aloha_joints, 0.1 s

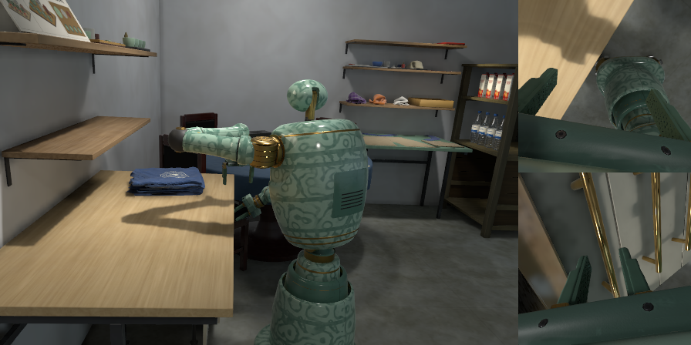R joints 57 21 -83 77 44 -18 -74, 564 34 653, 46 69 -56, -31 -47 -83, 36. L joints 109 48 -91 139 129 -109 111, 362 167 909, 1 0 -100, -25 -97 -1, 110. Torso joints 219. Base. Camera -1005 1105 1397, 77 -59 -26, -60 -80 5
[1.905, 0.841, -1.584, 2.425, 2.253, -1.900, 1.942, 1.00, 1.000, 0.372, -1.441, 1.343, 0.775, -0.321, -1.297, 0.32, 0.219, 0.000, 0.000, 0.000]

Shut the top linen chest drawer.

[1.906, 0.840, -1.585, 2.425, 2.253, -1.901, 1.943, 1.00, 0.976, 0.461, -1.404, 1.481, 0.757, -0.390, -1.254, 0.48, 0.219, 0.000, 0.000, 0.000]
